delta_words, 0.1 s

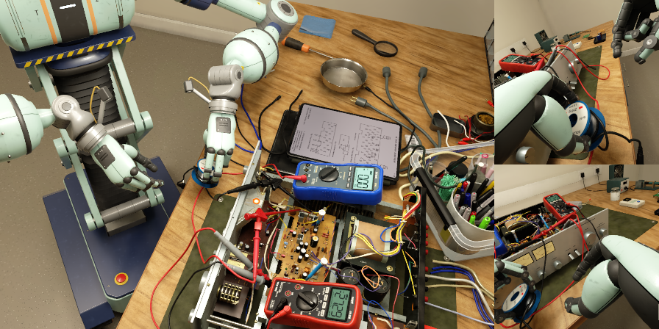R -161 736 601, 62 74 26, 37 2 -93, 16, tips 14 25 124, 17 68 125, 6 44 74, -10 40 66. L -52 786 661, -19 95 -25, -17 21 96, 37, tips 16 -20 123, 24 -73 125, 5 -71 125, -10 -43 56. Camera 879, 4 75 66, 100 -5 0

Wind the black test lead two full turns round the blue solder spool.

R left 4 up 30 near 5 tipaway 1 ccw 2 tipright 2 open 1t500500501i500500500m500500500r500500500 L left 5 up 16 away 3 tipnear 4 cw 1 tipleft 8 close 15t502475494i498512498m501510497r500501501
